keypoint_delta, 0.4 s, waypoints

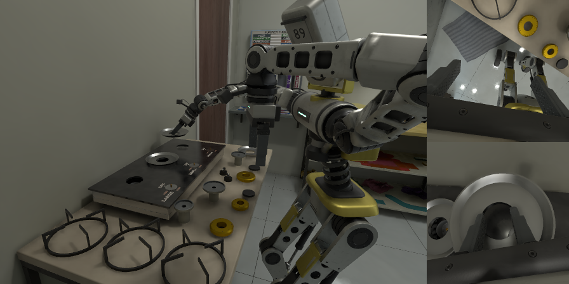R -197 344 1184, -67 74 3, 4 -1 100, 38. L 107 201 535, 0 100 0, 2 0 100, 110. Base. Camera 517, 1 32 95, 100 -2 0

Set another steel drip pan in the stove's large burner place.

R470500400500500491500500509 L500499499 B500500500
